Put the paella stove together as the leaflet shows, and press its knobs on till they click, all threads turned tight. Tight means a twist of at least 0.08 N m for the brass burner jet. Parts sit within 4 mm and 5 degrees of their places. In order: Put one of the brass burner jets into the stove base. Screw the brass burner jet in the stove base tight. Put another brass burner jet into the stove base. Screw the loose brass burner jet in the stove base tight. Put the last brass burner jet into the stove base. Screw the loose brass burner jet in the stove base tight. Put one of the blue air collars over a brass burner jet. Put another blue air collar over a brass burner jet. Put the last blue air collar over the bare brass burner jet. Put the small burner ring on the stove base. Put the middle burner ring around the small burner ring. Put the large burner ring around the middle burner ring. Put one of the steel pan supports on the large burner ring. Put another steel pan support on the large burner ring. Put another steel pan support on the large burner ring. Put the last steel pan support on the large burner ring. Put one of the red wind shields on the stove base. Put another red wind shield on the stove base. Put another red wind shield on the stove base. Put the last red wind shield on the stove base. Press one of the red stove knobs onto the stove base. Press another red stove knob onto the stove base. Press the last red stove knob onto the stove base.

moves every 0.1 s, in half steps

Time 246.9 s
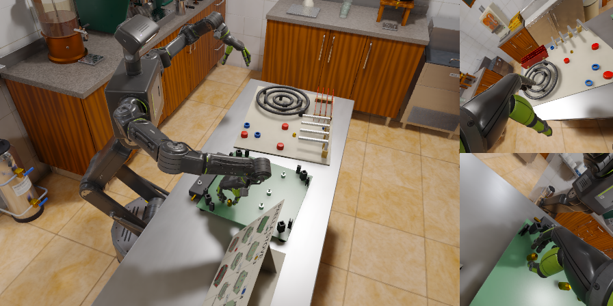C541 R508749471501600499409501541026t515526624i524567626m506567625r490540566l478539559e460687460 L514695643501600500400501502096t515512623i521394624m504394625r487393622l472396602e453685699

hold
Rt500504500i500494500m500495500
hold
Ri500494500m500495500
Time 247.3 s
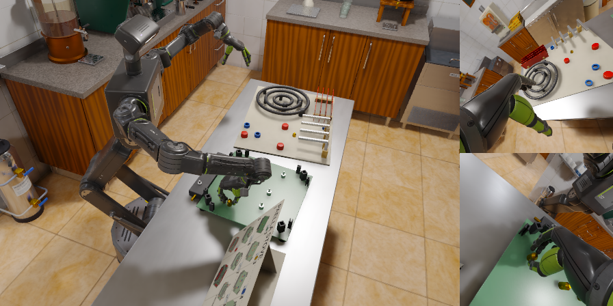C541 R508749471501600499409501541018t515529624i524562626m506562625r490540566l478539559e460687460 L514695643501600500400501502096t515512623i521394624m504394625r487393622l472396602e453685699

Rt500499500i500494500m500495500
Ri500494500m500495500
R496498502i500494500m500495500
Ri500493500m500495500
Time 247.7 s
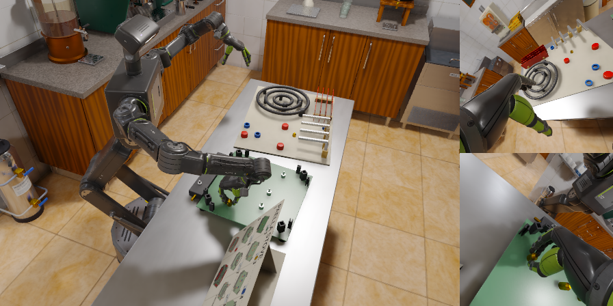C541 R507749471501600499409501541014t515527624i524555626m506557625r490540566l478539559e460687460 L514695643501600500400501502096t515512623i521394624m504394625r487393622l472396602e453685699

Rm500495500
Rt500502500i499497499m500499500
Rt501512497i498494497m500496497r500500499l501500499
Rt502521494i497490495m499492495r500500497l501500497
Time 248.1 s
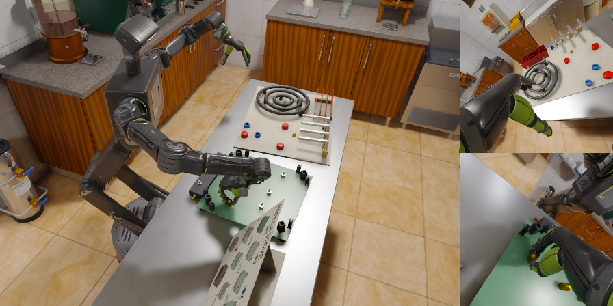C541 R507749471501600499409501541010t515529624i524553626m506555625r490540565l479539559e460687460 L514695643501600500400501502096t515512623i521394624m504394625r487393622l472396602e453685699

Rt502521494m499491495
R499496501500508500500t501516495i497491496m499493496r500500497
R497496500500534500500r500500497l500500498
R497496500500562500500i497490496l500500498
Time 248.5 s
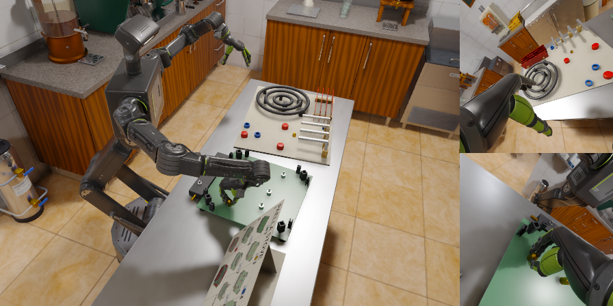C541 R508750470501600499417501556008t514531624i524553625m506555625r490540561l479540556e459688459 L514695643501600500400501502096t515512623i521394624m504394625r487393622l472396602e453685699

R497496500500588500500r500500497l500501498e457502470
R497496500500602500500t504516495m500492496r500501497l501501498
R496496502500608500500t505518494i497489496m500490495l500501498
R497496500500608500500t506521493i497488495m500489494r500501498l500501498e411504457
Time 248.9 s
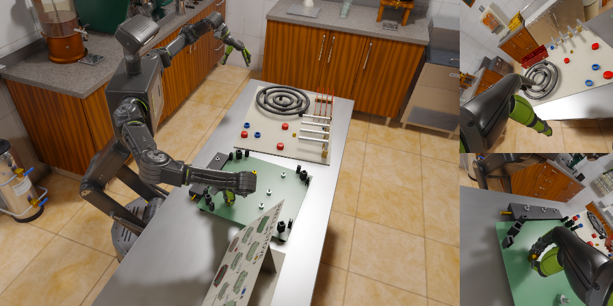C541 R508750471500600500478501598008t512531624i524552625m506555625r490541558l479541553e446689451 L514695643501600500400501502096t515512623i521394624m504394625r487393622l472396602e453685699

R497496500500608500500t506522493m499488494r500501498l500501498
R496496499497608500500
R494496500499606499500r500501499
R494496500499600499500t507520493m500486493r499501499l500500499
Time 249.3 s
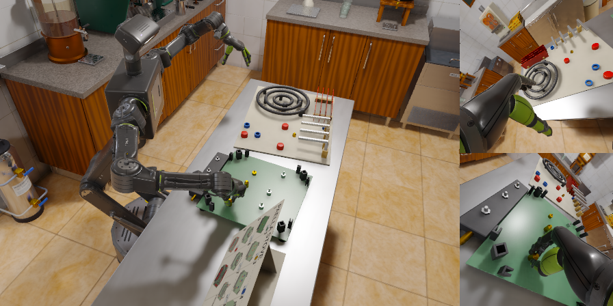C541 R508750471500600499554500584007t512532623i524552625m505556625r490542556l479542551e426692444 L514695643501600500400501502096t515512623i521394624m504394625r487393622l472396602e453685699

R494496500500592500500
R494496500500584500500
R493496502499580499500
R493498502497578500500
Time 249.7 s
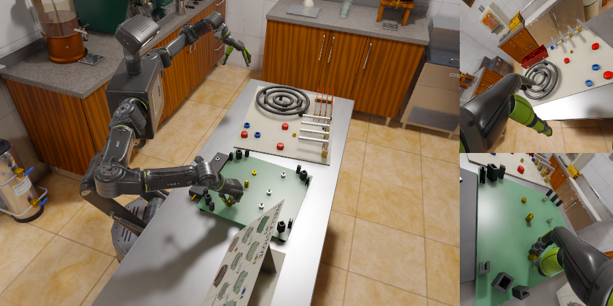C541 R508750471501600500593499537007t512533623i524552626m505557626r490542556l478542551e413696442 L514695643500600500400500502096t515512623i521394624m504394625r487393622l472396602e453685699

R493498502499578501500t508519493i496487494m500485492r500501500
R493496502499580501500
R492496503499582501500
R492496503499584501500
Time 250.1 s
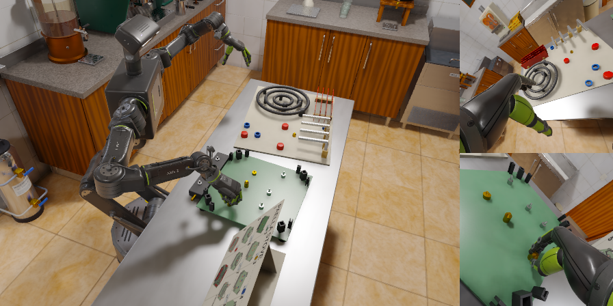C541 R508750471501600501598499479007t513534623i525553626m508558626r490543556l478542551e413696442 L514695643501600500400501502096t515512623i521394624m504394625r487393622l472396602e453685699

R492496503499590501500e560478507
R493498504499600501500t508518494m497482491e584464514
R493498504497606503500
R493496504497606503500
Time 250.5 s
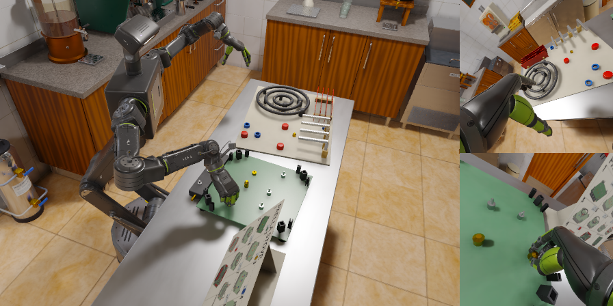C541 R508750470502600501558500419001t516536623i526556627m503547622r490543556l478542551e428690444 L514695643501600500400501502096t515512623i521394624m504394625r487393622l472396602e453685699

R494496503497608503500i494482492m503497498
R496496502499606504500t504516494i494480492m503500500e600476543
R496496502499594504500i495482493
R496496502499578501500
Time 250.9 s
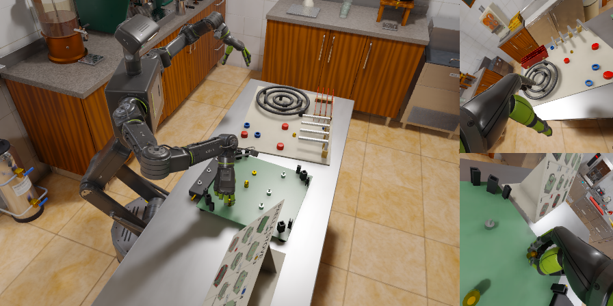C541 R508749471502600500489500401002t517535623i528556627m505549623r490543556l478542551e448685452 L514695643501600500400501502096t515512623i521394624m504394625r487393622l472396602e453685699

R499498501499560501500t502517493i490480490m500497498
R497498500500546503500i493481492m500498499
R497498500500546503500e530496521
R497498500499552501500e530484523
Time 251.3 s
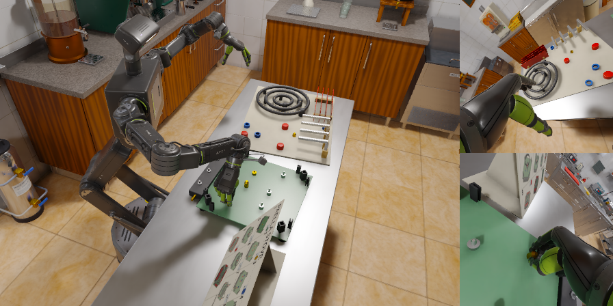C541 R508750471501600499452500412003t517534623i525558627m505547622r490543556l478542551e455686456 L514696643501600500400501502096t515512623i521394624m504394625r487393622l472396602e453685699

R497498500500556500500m500501500e526482522
R496498502501558501500e526486522
R497498500501550501500
R494498500500540500500t501517494m501501501
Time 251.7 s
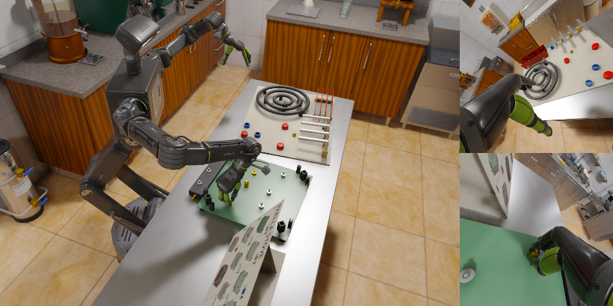C541 R508749471501600499422500437004t517535623i525558627m505548622r490543556l478542551e460683460 L514695643501600500400501502096t515512623i521394624m504394625r487393622l472396602e453685699

R494496500500524500500
hold
hold
R497498500500498500500t501515495i496483494m500502501
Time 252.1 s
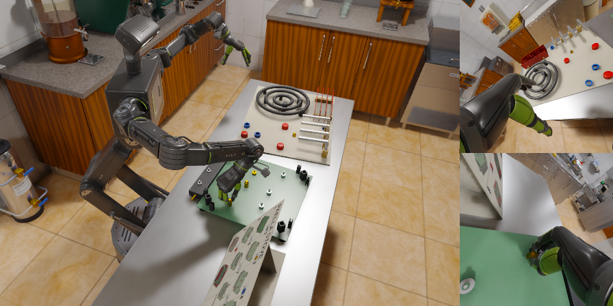C541 R508749471501600499418500443004t516534623i525558627m506547622r490543556l478542551e461683461 L514695643501600500400501502096t515512623i521394624m504394625r487393622l472396602e453685699

R497500500500492500500t500506498i499493498m500501500e504494504
R497500500500468500500t500499500i500501500e496490499
R497500500500442500500t500497500i499503500m500503500
R496498499501416499500t499495500i500505500m500506501
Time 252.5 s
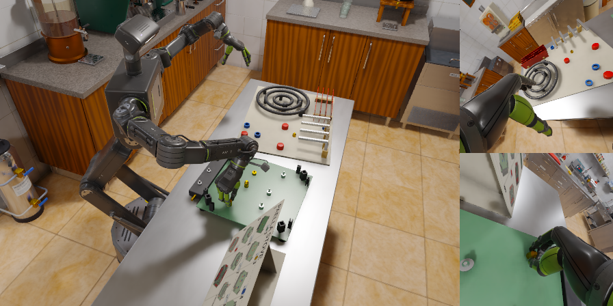C541 R508750471501600499439499421008t517532623i526561628m505548621r490543556l478542551e459682460 L514696643501600500400501502096t515512623i521394624m504394625r487393622l472396602e453685699

R499498499501398499500t499490501i500514499m500519503r500499502l500499501e458492471
R500498497501392499500t499494501i499512498m501522503r500498506l501498505
R500496500500390500500t499499501i498504498m501516502r500499504l500499504
R499496501500390500500i498497499m501504501r500499503l501499506
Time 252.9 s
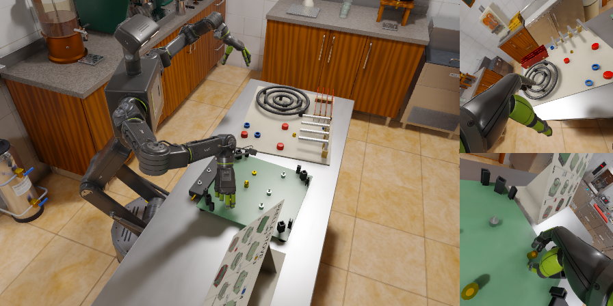C541 R508749471501600499515499401030t516526625i524571625m506570625r490541561l478540555e447682452 L514695643501600500400501502096t515512623i521394624m504394625r487393622l472396602e453685699

R497496503501390499500i499495500m500498501r500498504
R496498502501390499500l501499504e393552458
R497496500501392499500l500500502
R497496497500398497500r500500502
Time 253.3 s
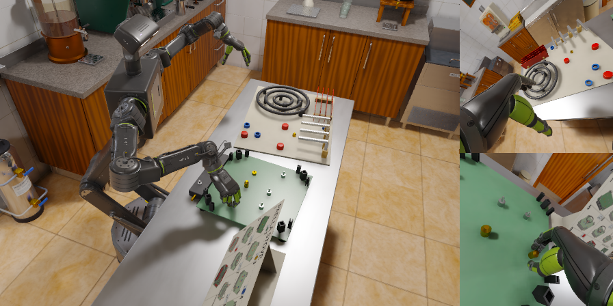C541 R508749471500600500582500443025t515527625i524567626m506567626r490539564l479539559e426691444 L513695643501600500400501502096t515512623i521394624m504394625r487393622l472396602e453685699

R499496499500402497500r500501501
R499498499501408499500r500501501
R499498499503416500500
R499498499503422500500
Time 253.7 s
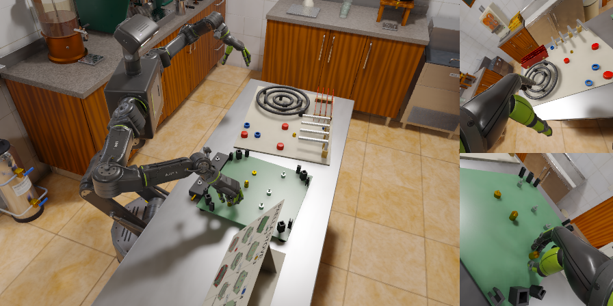C541 R507750471500600499600500505025t515527625i524567626m506567626r490540566l478539559e412696442 L514695643501600500400501502096t515512623i521394624m504394625r487393622l472396602e453685699

R500498500501424499500
R500498500501430499500
R499496501501454499500
hold
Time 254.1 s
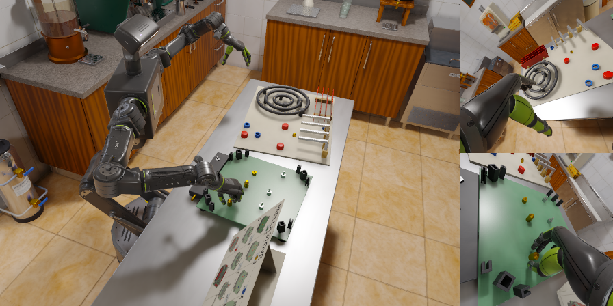C541 R508750471500600500589500545025t515527625i524567626m506567626r490540566l478539559e413696442 L514695643501600500400501502096t515512623i521394624m504394625r487393622l472396602e453685699

hold
hold
hold
Rt500506500i500494500m500495500
hold
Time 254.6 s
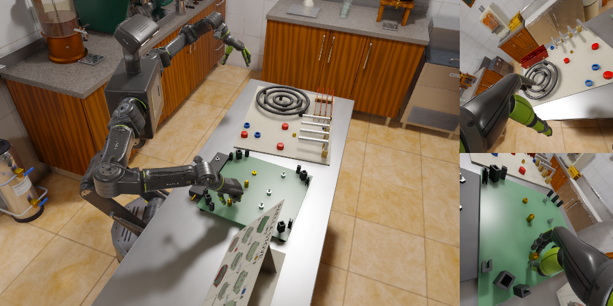C541 R508750471500600500589500545020t515530625i524564626m506565626r490540566l478539559e413696442 L514695643501600500400501502096t515512623i521394624m504394625r487393622l472396602e453685699

Rt500506500i500494500m500494500
Rt500506500i500494500m500494500
Rt500505500i500494500m500499500
Rt499501499i500493499m500500499
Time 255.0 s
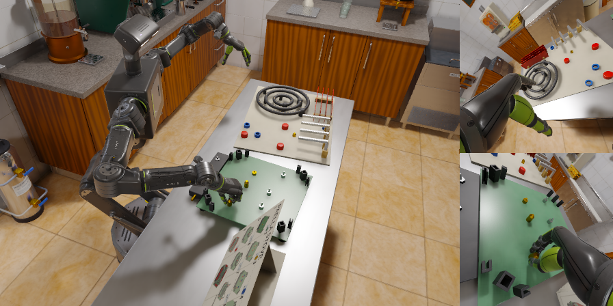C541 R508750471500600500589500545010t516534625i524556626m506562626r490540566l478539559e413696442 L514695643501600500400501502096t515512623i521394624m504394625r487393622l472396602e453685699

Ri500493500
Rt500507498i499498499m500495498
Rt501517495i498495497m500490497r500501498l501500498
Rt502524491i498492495m500487495r500500497
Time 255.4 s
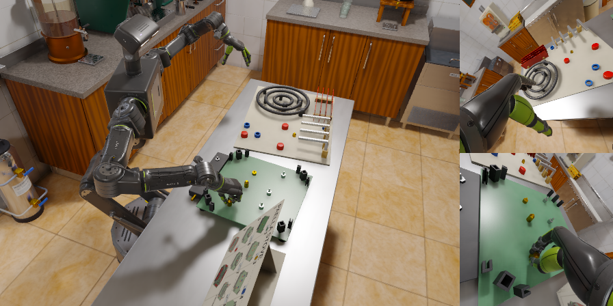C541 R507750471500600500589500545007t516536624i523554625m506561626r490541565l479539558e413696442 L514695643501600500400501502096t515512623i521394624m504394625r487393622l472396602e453685699

R499498499499502499500t502522492r500500497l501500497
R500496500499518499500r500500497
R500496500500540500500t501521492m499487494r500500497l501500498
R499496501500560500500t501523491i497492497m498486494r500500497l500500498
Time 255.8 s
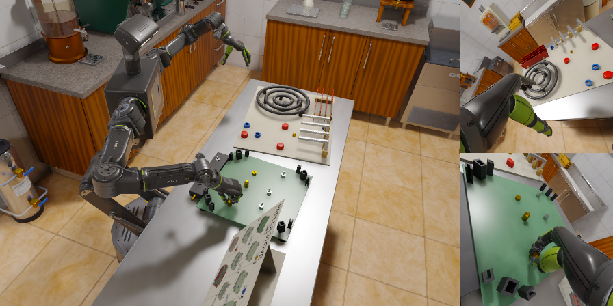C541 R507750471500600500596500526005t516537624i524552624m507562626r490540561l479539556e412696442 L514695643501600500400501502096t515512623i521394624m504394625r487393622l472396602e453685699

R499496499500572500500r500500497l500500498
R499496499500578500500m499484493l500500498
R500498497500578500500t505523490r500501497l500501498
R500498494500580500500t507523491i499495498m499481492l500501498
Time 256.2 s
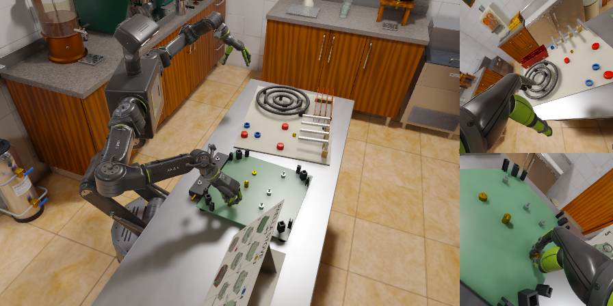C541 R508750472501600500596499471004t510538624i522549624m508564627r490541558l479540553e414695442 L514695643501600500400501502096t515512623i521394624m504394625r487393622l472396602e453685699

R500496494499578501500e555478506 Le499500499
R498496493499562501500t511523491i499498499m497480491r500501499l500501499
R497496494497542500500m498479490l500501499
R496498493499530501500m498478489r499501499
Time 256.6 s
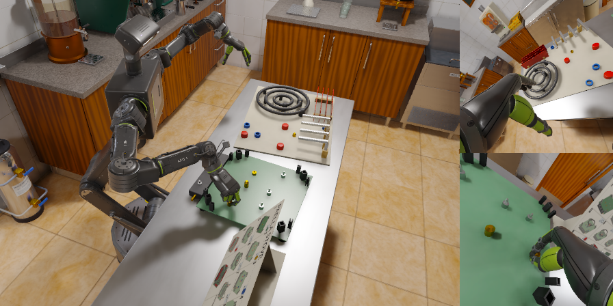C541 R508749472502600499577498437001t515540624i522547623m509565627r490542556l478541551e424692443 L514696643500600500400500502096t515512623i521394624m504394625r487393622l472396602e453685699

R494498492499528501500
R494498492500528503500m496480491r499502499
R494498492500528503500i500501501
R491498492500528503500t503519492i499496498m495478489r500501500
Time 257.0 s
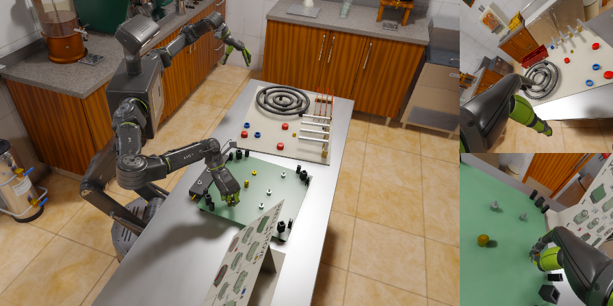C541 R509749472502600499564498423000t520543623i522548623m508564627r489543556l478542551e430690445 L514696643501600500400501502096t515512623i521394624m504394625r487393622l472396602e453685699

R489498492500528503500t499519492m497480490
R489498492500528503500t498519491m498481491
R496498499500494500500
hold
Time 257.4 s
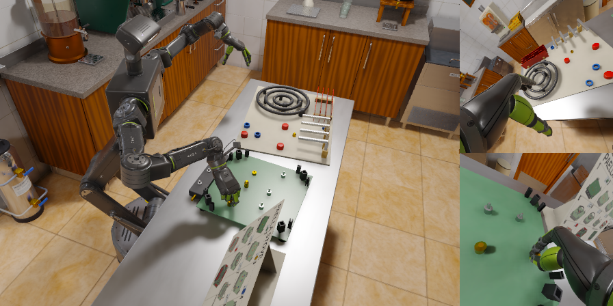C541 R510749472503600500560498420000t519542623i522549623m507562627r490543556l478542551e433689445 L514696643501600500400501502096t515512623i521394624m504394625r487393622l472396602e453685700

hold
R491498497
hold
Rt499513495i499495498m499488495
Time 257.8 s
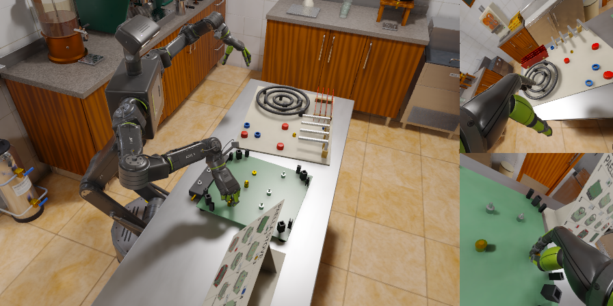C541 R509749472503600500561498420000t519542623i522550624m507563627r490543556l478542551e432689445 L514696643501600500400501502096t515512623i521394624m504394625r487393622l472396602e453685699

R491496497t500503499i500498499m500497499
Rt500498500i500501500m500501500
R493496499t500497500i500503500m500503500
Rt499493500i501508500m500505499r500499501l500500501
Rt497486500i501516500m499509498r500498503
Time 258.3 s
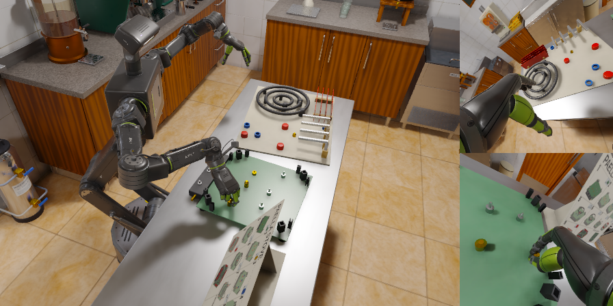C541 R509749472503600500560498420008t519538624i523554624m508567627r490543556l478542551e432689445 L514695643501600500400501502096t515512623i521394624m504394625r487393622l472396602e453685699

Rt496487500i501518501m499507498r500498506l501498505
Rt497492500i500514501m499500499r500500505l501499503
R497498500i500504501r500499503l501497504
R499480501i500498500m500496500r500500502l501498503
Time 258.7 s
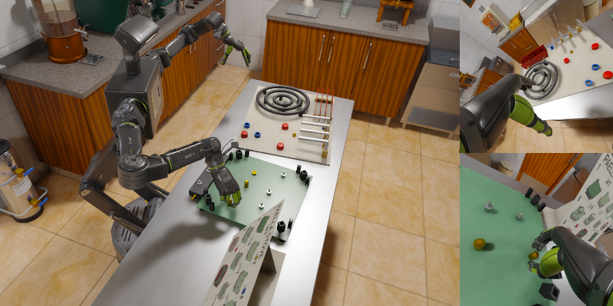C541 R509749471502600500560498420030t516526624i524571625m506570625r490541562l479540556e431689445 L514695643501600500400501502096t515512623i521394624m504394625r487393622l472396602e453685699

R499456501500498500500i500497500r500500502
R497430503500488500500r500500502
R497408506500476500500r500500502l500501501
R499390507499464501500r500500502
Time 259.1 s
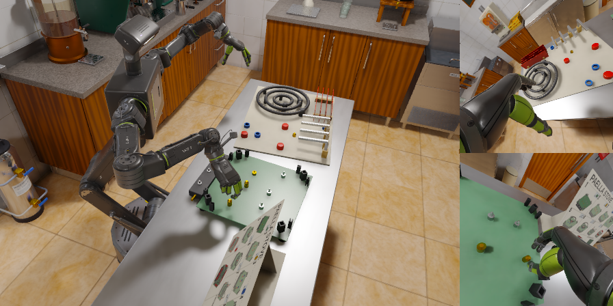C541 R509735472502600500567498426028t516525624i524569625m507569625r490541564l479538558e428688444 L514695643501600500400501502096t515512623i521394624m504394625r487393622l472396602e453685699

R499386510499456501500r500500502l500501501
R500386517501450501500e484482499
R501388525501448501500l500500501e494472503
R504396545499448501500
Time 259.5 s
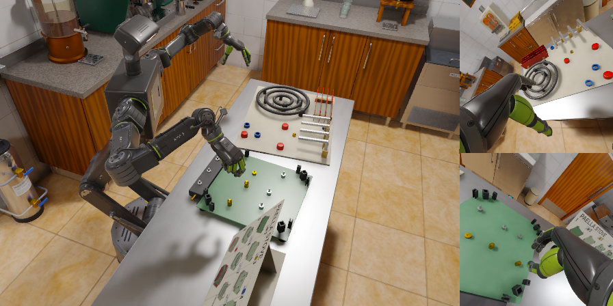C541 R509711476501600501589499454028t516525624i524569625m507569625r490541566l479539559e425684444 L514695643501600500400501502096t515512623i521394624m504394625r487393622l472396602e453685699

R504410568499448501500
R505434585500452500500
R505456593500458500500
R503476581500472500500
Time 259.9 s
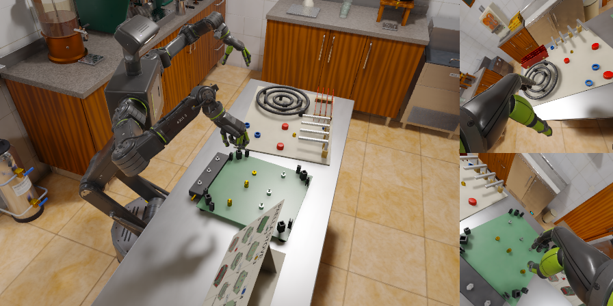C541 R510696492500600499599500487028t516525624i524569625m507569625r490541566l478539560e432676448 L514695643501600500400501502096t515512623i521394624m504394625r487393622l472396602e453685699

R501490562500482500500
R499496535501490499500
R499498513
hold
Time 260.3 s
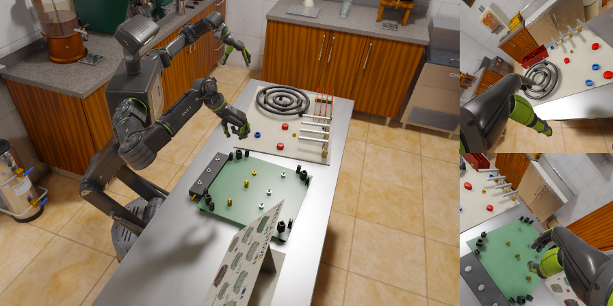C541 R511695501501600499600499496028t516525624i524569625m507569625r490541566l478539560e436673450 L514695643501600500400501502096t515512623i521394624m504394625r487393622l472396602e453685699

hold
hold
hold
B500500499
B500500492
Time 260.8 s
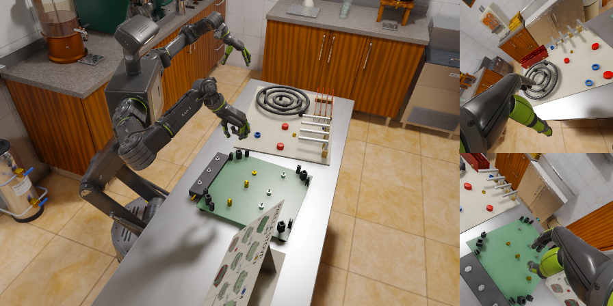C541 R511695501501600500600499496028t516525624i524569625m507569625r490541566l478539560e436673450 L514695643501600500400501502096t515512623i521394624m504394625r487393622l472396602e453685699

B500499482
B500498471
B500497461
B500496450
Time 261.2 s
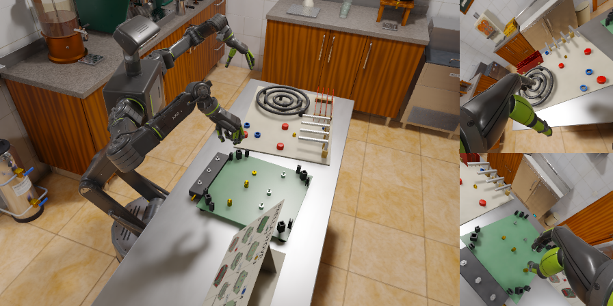C541 R504695492501600499599499488028t516525624i524569625m507569625r490541566l478539560e426673446 L519695633501600500400501510096t515512623i521394624m504394625r487393622l472396602e463685694

B499496442
B499496436
B499495429
B499495425
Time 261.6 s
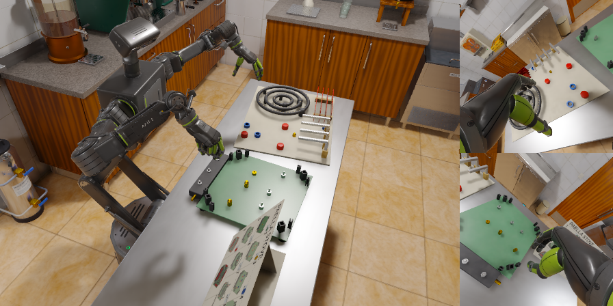C541 R486695472501600499595499470028t516525624i524569625m507569625r490541566l478539560e400673443 L527695608501600500404501528096t515512623i521394624m504394625r487393622l472396602e483685679

B499495421
B499495420
B499495420
B500495423
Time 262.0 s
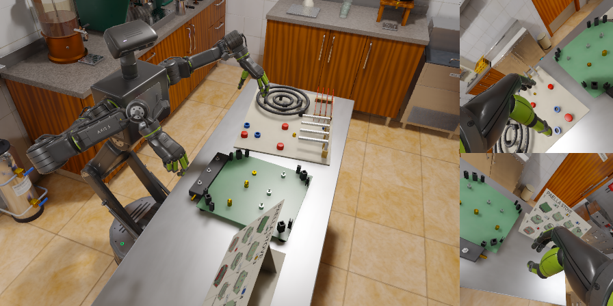C541 R458695453501600499585499448028t516525624i524569625m507569625r490541566l478539560e368674445 L530695576500600500414501551096t515512623i521394624m504394625r487393622l472396602e505685655

B500495426
B499495429
B499495436
B500496444
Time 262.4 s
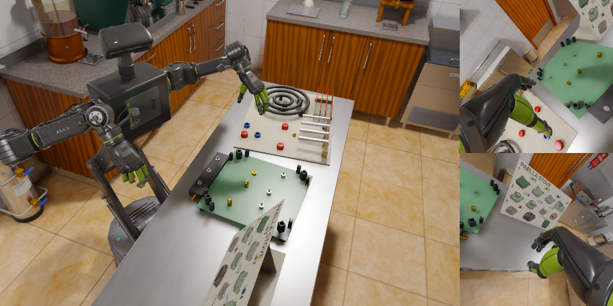C541 R431695442501600499572499431028t516525624i524569625m507569625r490541566l478539560e340674453 L527695546500600500426500568096t515512623i521394624m504394625r487393622l472396602e518685629

B500497452
B499498461
B499498471
B500499482
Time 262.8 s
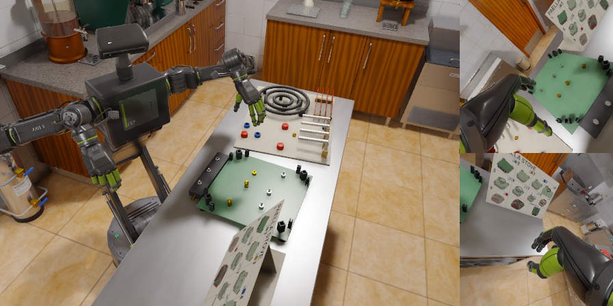C541 R414695438501600499563499423028t516525624i524569625m507569625r490541566l478539560e325674460 L522695530500600500435501576096t515512623i521394624m504394625r487393622l472396602e524685613

hold
hold
hold
hold
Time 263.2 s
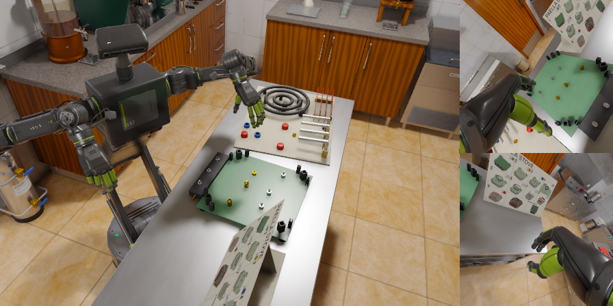C541 R412695438500600499562499422028t516525624i524569625m507569625r490541566l478539560e324673461 L521696529500600500436501577096t515512623i521394624m504394625r487393622l472396602e524685612

hold
hold
hold
Li501500500r500508501l500501501
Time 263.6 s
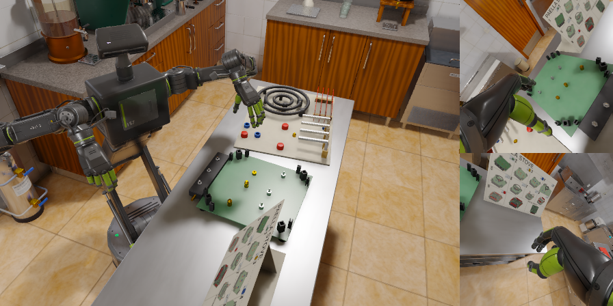C541 R412695438500600499562499422028t516525624i524569625m507569625r490541566l478539560e324673461 L521695529500600499436501577096t515512623i521394624m504394625r487393622l472396602e524685612

Li502500500m501500500r500538496l502520507
Lm502500500r502563471l505552498
Li502500500r502553450l507562471
Lr502526452l505541452
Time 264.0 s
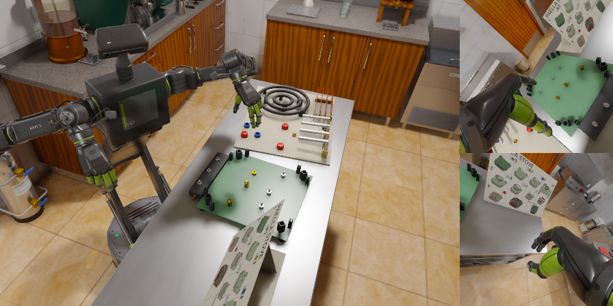C541 R412695438500600499562499422028t516525624i524569625m507569625r490541566l478539560e324673461 L521695529500600499436501577096t515512623i524395624m506394625r489459583l478458588e524685612

Lr501504474l502513464
Ll500500483
Lr500500498
L507494510500496500500t500489501i500515501m500512500r500500498l500499497
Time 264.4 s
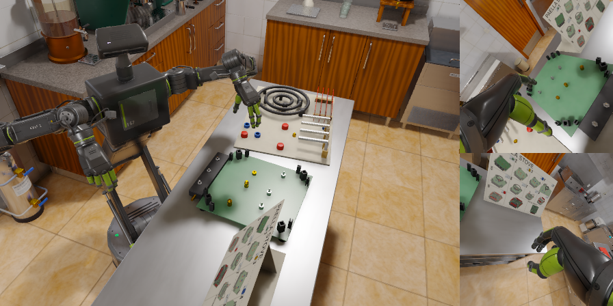C541 R412695438500600499562499422028t516525624i524569625m507569625r490541566l478539560e324673461 L521695529500600499436501577096t515512623i524395625m506394625r490460567l478462561e524685612

L525484524500488500500t500488501
L546478541500476500500t500486501i500512500m500512500
L566478561500464500500t500488500i500511500m500512500
L579484573500452500500t500487500i500512500m500512500l501500500
